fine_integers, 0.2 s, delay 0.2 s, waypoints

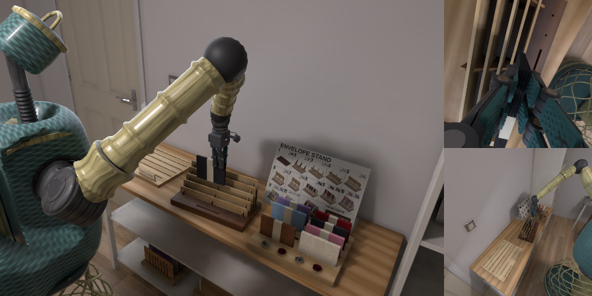R 710 -67 1033, 0 -1 -100, -95 -31 0, 12. Base. Camera -136 -992 1744, 61 65 -45, 74 -67 3
70993,-6739,103332,25342,-18451,130,1195,0,0,0

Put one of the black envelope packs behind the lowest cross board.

69301,-352,101128,25496,-18339,-18,11,-1,1,2
